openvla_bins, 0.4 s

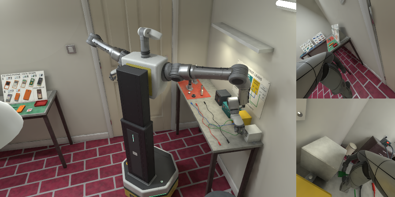R 663 252 1513, 10 85 52, 10 51 -85, 0, tips 18 40 122, 29 64 123, 7 48 68, -11 47 60. L -320 -176 2018, 0 80 60, 100 0 1, 15, tips 16 -29 122, 18 -73 124, 7 -47 80, -11 -43 71. Base. Camera 1894, -5 -84 -53

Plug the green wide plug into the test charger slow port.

133 127 130 128 128 128 1 129 128 128 128 128 128 128 128 128 128 128 128 127 128 129 128 128 128 37 128 128 128 128 128 128 128 128 128 128 128 128 128 128 128
